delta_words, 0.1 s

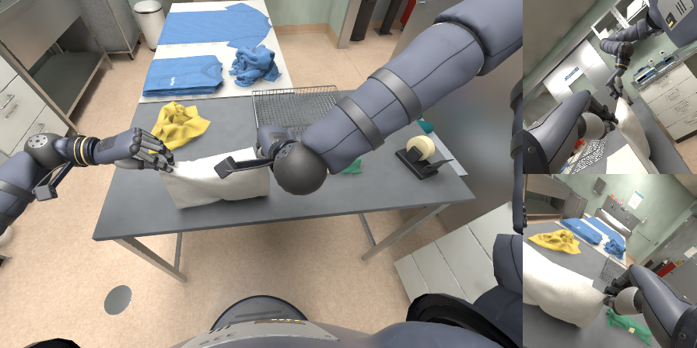R 4 398 331, -12 96 26, -11 -27 96, 0, tips 13 43 124, 22 51 126, 2 48 125, -13 47 121, -28 49 109. L -216 398 306, 71 70 7, -70 71 -8, 0, tips 11 -45 124, 22 -49 125, 3 -52 126, -13 -47 122, -27 -49 110. Base. Head -6 54. Camera 1441, 0 81 58, 100 0 0

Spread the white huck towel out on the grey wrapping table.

R right 1 down 16 near 16 tipnear 3t505530484i497480490m503491495r500501500l500501500 L right 2 down 16 near 16 cw 1 open 1t507470484i496517492m502511494r500499500l500500500 B500500500 E499500
